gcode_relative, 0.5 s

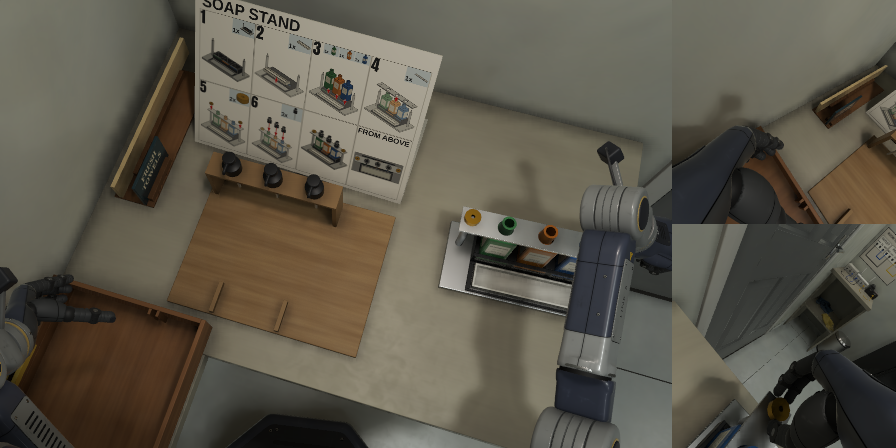R 525 -512 146, 0 0 -100, 13 -99 0, 25, tips 14 25 124, 24 66 125, 6 65 125, -10 41 56, -22 41 51. L 340 303 197, 36 -56 -75, -44 -81 39, 96, tips 15 12 123, 21 -106 124, 4 -106 125, -13 -107 122, -28 -104 102. Base. Camera 173 -94 1072, 35 5 -94, 11 -99 -1

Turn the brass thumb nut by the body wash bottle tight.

T1 G91 G1 X-0.4 Y0.8 Z-0.1 A0.2 B0.1 C58.4 S27.6
T1 M100 (thumb) 1.0 -0.8 0.2
T1 M100 (index) 0.1 2.1 0.1
T1 M100 (middle) 0.0 2.5 0.1
T1 M100 (ring) -0.1 -1.8 6.3
T1 M100 (little) -0.3 -1.8 4.7
